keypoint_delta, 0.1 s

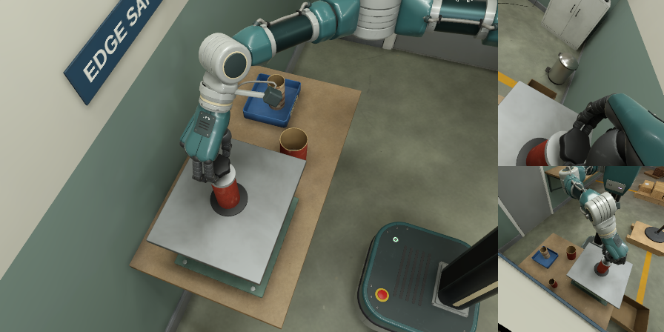R -119 691 390, 0 100 1, -49 0 -87, 42, tips 15 14 124, 24 71 126, 6 71 126, -10 43 56, -22 42 51. Base. Camera 1758, -7 87 49, 100 8 0

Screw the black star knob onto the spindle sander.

R500502500495501487507501513t501519497i499492498m500491497r500500500l500500500 B500500500
